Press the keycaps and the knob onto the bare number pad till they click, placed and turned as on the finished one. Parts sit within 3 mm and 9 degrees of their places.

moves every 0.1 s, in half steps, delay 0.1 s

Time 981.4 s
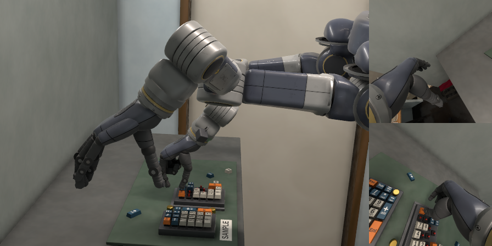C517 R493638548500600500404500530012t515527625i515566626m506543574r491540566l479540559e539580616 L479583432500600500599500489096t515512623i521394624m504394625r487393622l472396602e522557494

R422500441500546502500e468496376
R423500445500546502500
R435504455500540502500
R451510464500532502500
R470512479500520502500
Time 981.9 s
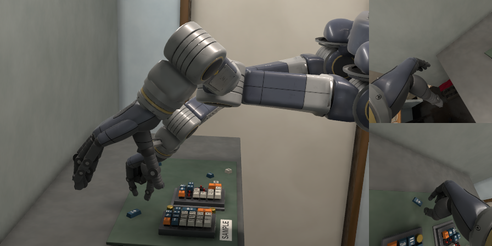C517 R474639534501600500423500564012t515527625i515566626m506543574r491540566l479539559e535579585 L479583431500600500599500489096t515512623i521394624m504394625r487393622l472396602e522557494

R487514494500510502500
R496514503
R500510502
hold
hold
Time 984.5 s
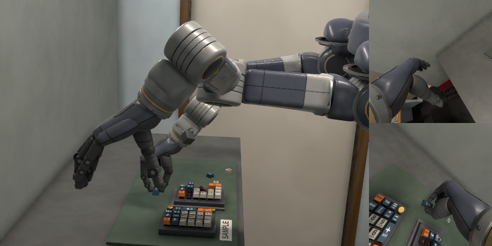C517 R488637544500600500400500491004t515531624i516558625m506543573r490540564l479540558e542578624 L479583431500600500599500489096t515512623i521394624m504394625r487393622l472396602e522557494

R558500538500420498500e553482592
R556498539500420498500e553476580
R553498535498424498500e543464559
R548500532500430498500e537470546
R544500533500432500500e535496534
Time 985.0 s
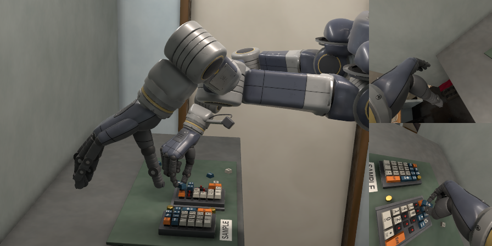C517 R503637554500600500432500426004t515531624i516558625m506543573r490540564l479540558e555571644 L479583432500600500599500489096t515512623i521394624m504394625r487393622l472396602e522557494

R544498531500430500500
R544498529498434498500
R539502526500442498500
R530502519500456500500
R518504511500474500500
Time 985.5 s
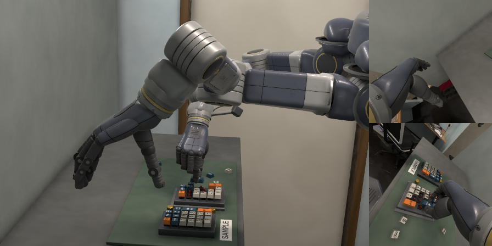C517 R514637562500600500484500401004t515531624i516558625m506543573r490540564l479540558e563578649 L479583432500600500599500489096t515512623i521394624m504394625r487393622l472396602e522557494

R509504504
hold
hold
R502500500500498500500
hold
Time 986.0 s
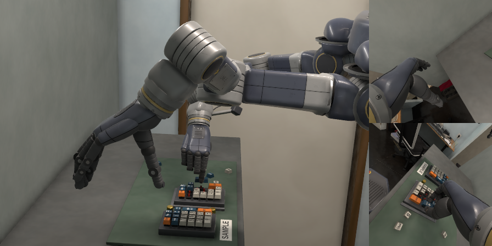C517 R515638563500600500492500400004t515531624i516558625m506543573r490540564l479540558e563579649 L479583431500600500599500489096t515512623i521394624m504394625r487393622l472396602e522557494

R502500500
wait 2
R502504498500508500500e496492499
R502508498500512500500
R502512498502508500500
R502514500
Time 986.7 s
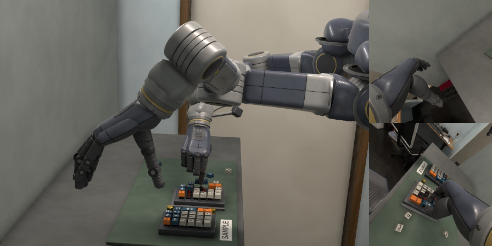C517 R515640563500600500487500401004t515531624i516558625m506543573r490540564l479540558e562578649 L479583431500600500599500489096t515512623i521394624m504394625r487393622l472396602e522557494

R502512500
R502508500t501502500i500499500
Rt500501500
R502498502t500499500i500501500
R502492502t500498500i500502500
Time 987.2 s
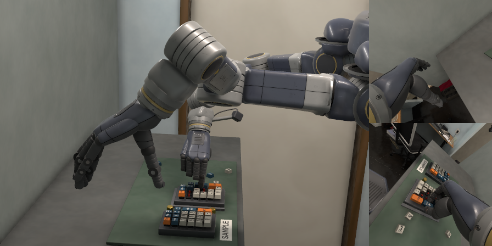C517 R515642562500600500486500401005t515531624i516559626m506543573r490540564l479540558e563579649 L479583432500600500599500489096t515512623i521394624m504394625r487393622l472396602e522557494

R502488500t500496500i500504500
R502484500t500496500i499504500
R502480502500498500500t500498500i499505500m500500501r500500501l500500501
R504482513500490500500i499504500
R510488531500476500500
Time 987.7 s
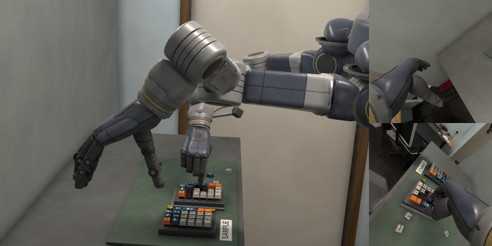C517 R515638563500600500488500401011t514527624i515563626m506543573r490540564l479540558e563578649 L479583431500600500599500489096t515512623i521394624m504394625r487393622l472396602e522557494

R515494558500456500500m500500501r500500501l500499501e514504510
R521498584500436500500e512502508
R524500599500422500500e505502503
R527502603500418498500e498498498
R524506589500428498500e491494496
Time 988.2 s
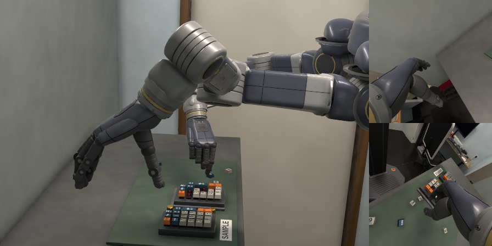C517 R520638583499600500540500409012t515527624i515565626m506543574r490540566l479539559e566579652 L479583432500600500599500489096t515512623i521394624m504394625r487393622l472396602e522557494

R518512568500444498500e489492494
R511516541502466500500
R505518519504484499500
R503516506
R502510502
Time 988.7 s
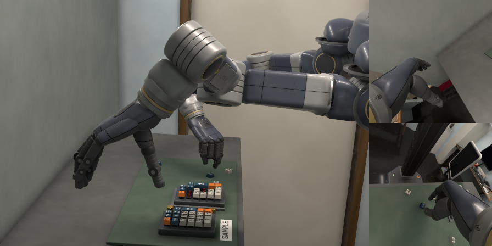C517 R523641596500600500570500429012t515527624i515565626m506543574r490540566l479539559e565578651 L479583432500600500599500489096t515512623i521394624m504394625r487393622l472396602e522557494

R502504500
hold
R502500500
hold
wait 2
R504510497
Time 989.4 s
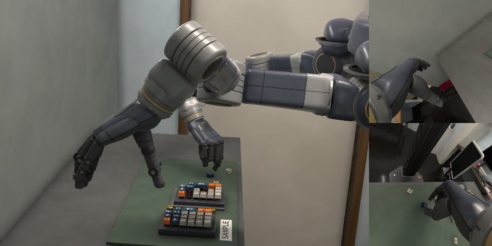C517 R523642596500600500570500429012t515527624i515565626m506543574r490540566l479539559e565579651 L479583432500600500599500489096t515512623i521394624m504394625r487393622l472396602e522557494

R504522497
R504526497498500502500
R502522500t501505500i501495500
R502516500500500500500t501506500i501494500
R502508500
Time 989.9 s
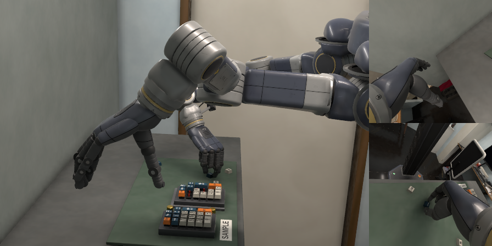C517 R523648595500600500570500429007t515531624i516562626m506543574r490540566l479539559e565582650 L479583432500600500599500489096t515512623i521394624m504394625r487393622l472396602e522557494

Ri500498500
Ri500497499m500500499
Rt500502499m500500498r500500499l500500499
R502496500
R502488498
R499476492500504500500r500500499l500501499
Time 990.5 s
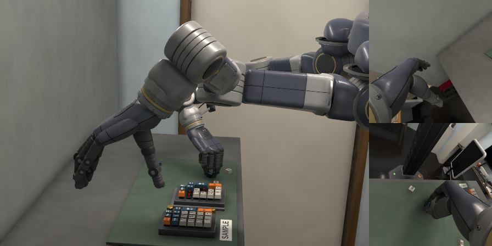C517 R523648595500600500570500429004t515532624i516560625m506544573r490540565l479539558e565582650 L479583432500600500599500489096t515512623i521394624m504394625r487393622l472396602e522557494

R493464471500516500500m500500499e489482498
R485456448500528500500
R477460427500538500500
R470470410500548500500e476498482
R468484402498552502500e474500478
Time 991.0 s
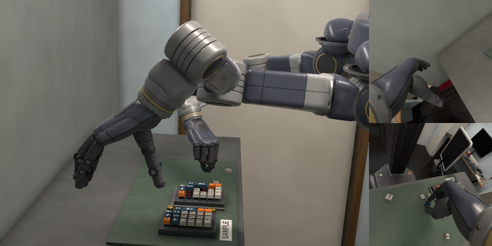C517 R517638580500600500547500412004t515532624i516560625m506544572r491540564l478540558e561579648 L479583432500600500599500489096t515512623i521394624m504394625r487393622l472396602e522557494

R468494400498554502500e473502476
R468500402498554500500e468498471
R469500406500552500500
R473500419500544502500
R481500438498532502500
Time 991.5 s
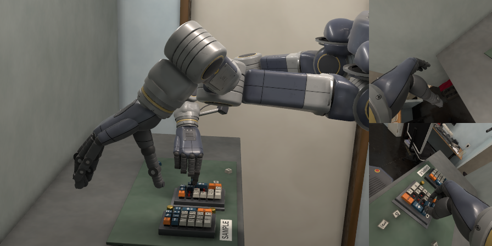C517 R508638554501600500501500400004t515532624i516560625m506544572r491540564l478540558e553578640 L479583431500600500599500489096t515512623i521394624m504394625r487393622l472396602e522557494

R490502465498520502500
R498502486
R500500498500502502500
R502500500
hold
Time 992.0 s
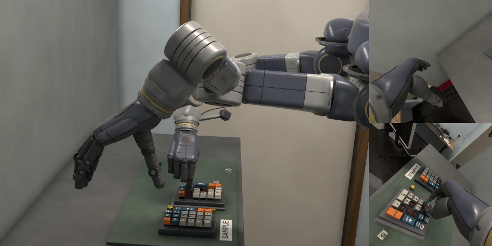C517 R507638549500600500492500400004t515532624i516560625m506544572r491540564l478540558e551578638 L479583431500600500599500489096t515512623i521394624m504394625r487393622l472396602e522557494

hold
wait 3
R500504502
R500508500
R502512500
R504512499e500504498
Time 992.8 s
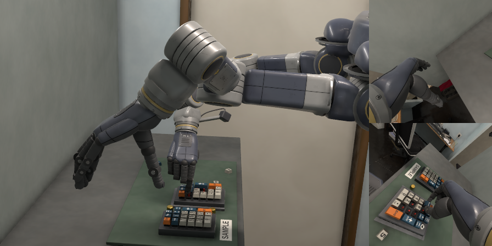C517 R506639549500600500492500400004t515532624i516560625m506544572r491540564l478540558e551579637 L479583431500600500599500489096t515512623i521394624m504394625r487393622l472396602e522557494

R502510500e500504498
R502506502e500500500
Rt500501500i500499500
R502498502500502500500t500499500i500501500
R502494500t500497500i500502500
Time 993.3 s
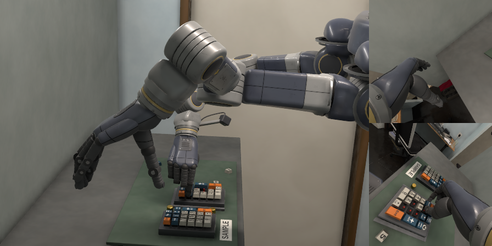C517 R507641549500600500492500400004t515533624i516560626m506544572r491540564l478540558e551579637 L479583431500600500599500489096t515512623i521394624m504394625r487393622l472396602e522557494

R500488502t500496500i500504500
R494482511500506500500t500496500
R482480526500516500500t500498500i499504500m500500501r500500501l500500501
R464482549500532500500
R450486572498548500500m500500502e526480534
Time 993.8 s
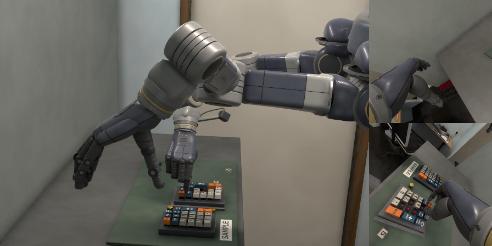C517 R503638553500600500483500401011t515528624i515564625m506544572r491540565l478540558e553576641 L479583431500600500599500489096t515512623i521394624m504394625r487393622l472396602e522557494

R438494586500556500500r500500501l501500501
R437500589500558500500i500501500
R444508575500550500500
R458514558500538502500
R475518533500522502500l500499500e502500502
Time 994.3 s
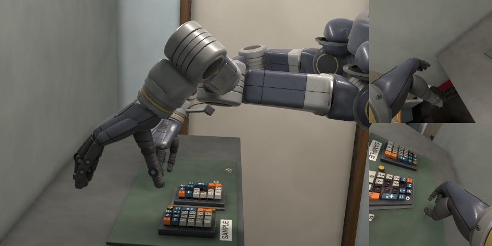C517 R487638574500600499439500421011t515528624i515565625m506544574r491540566l479540559e559573647 L479583432500600500599500489096t515512623i521394624m504394625r487393622l472396602e522557494

R490520514500510500500e498498498
R501516504e495506495
R502510502
R502504500
hold
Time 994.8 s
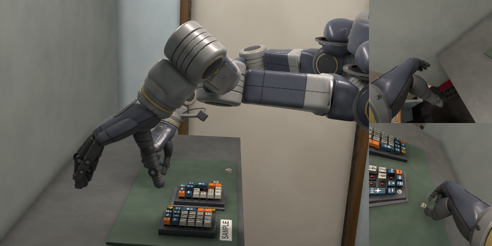C517 R485642577500600499433500426011t515528624i515565625m506544574r491540566l479539559e559574647 L479583431500600500599500489096t515512623i521394624m504394625r487393622l472396602e522557494

hold
hold
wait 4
R504510499502502502500
R504522499
R504526499
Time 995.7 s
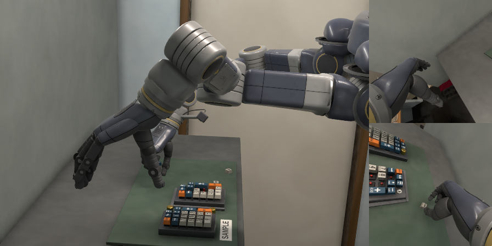C517 R485644577500600500433500426011t515528624i515565625m506544574r491540566l479539559e559574647 L479583432500600500599500489096t515512623i521394624m504394625r487393622l472396602e522557494

R502524502t500503500i500496500
R502514500t500504500i500495500
R502506500i500495500
Rt500504500i501496500
Rt500503500i500497500
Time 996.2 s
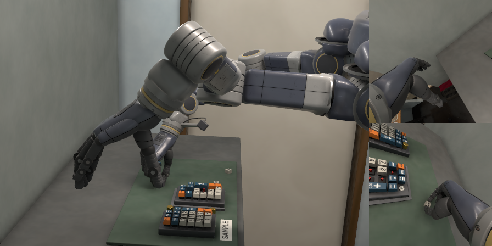C517 R485649577500600500433500426006t515532624i515561626m506544574r491540566l479539559e559577646 L479583432500600500599500489096t515512623i521394624m504394625r487393622l472396602e522557494

Rt500499500
R502496500t500499500i500498499m500500499
R504486499500498500500r499500499l500501499
R506474497500492500500t500503499i500498499m500500498
R513462494500478500500r500500498
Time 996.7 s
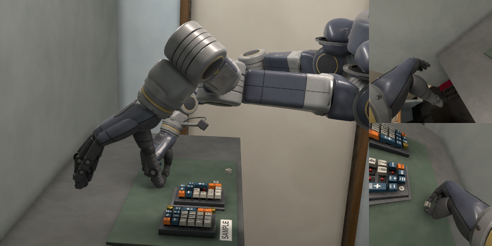C517 R485647577500600500434500425005t515531624i516559625m506544573r490540565l479539559e559576647 L479583432500600500599500489096t515512623i521394624m504394625r487393622l472396602e522557494

R522456488500460500500i500498500e498498498
R531460482500440500500t500502500e492506491
R539468477500428500500e482516481
R542484474500420498500e472520468
R542494474500418498500e464516460
